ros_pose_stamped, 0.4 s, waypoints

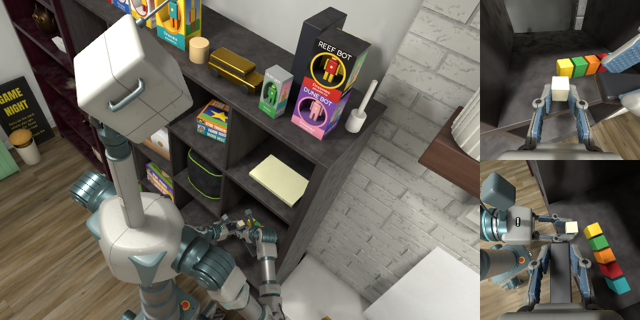R 383 -177 868, 28 51 -81, 87 -50 -1, 36. L 429 -130 801, 81 -45 -38, -48 -88 1, 28. Base. Camera -313 -412 2209, 59 26 -76, 51 -86 10
right_pose: {position: {x: 0.3831, y: -0.1774, z: 0.8677}, orientation: {x: -0.825, y: -0.474, z: -0.264, w: 0.160}}
right_gripper: {position: 0.0363}
left_pose: {position: {x: 0.4288, y: -0.1304, z: 0.8013}, orientation: {x: 0.806, y: -0.203, z: 0.538, w: 0.142}}
left_gripper: {position: 0.0276}
base: {forward: 0.0000, left: 0.0000, turn_left: 0.000}

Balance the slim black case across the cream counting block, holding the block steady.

right_pose: {position: {x: 0.4383, y: -0.1240, z: 0.8665}, orientation: {x: -0.819, y: -0.486, z: -0.261, w: 0.159}}
right_gripper: {position: 0.0000}
left_pose: {position: {x: 0.4293, y: -0.1299, z: 0.8012}, orientation: {x: 0.806, y: -0.202, z: 0.538, w: 0.143}}
left_gripper: {position: 0.0000}
base: {forward: -0.0001, left: 0.0001, turn_left: 0.000}
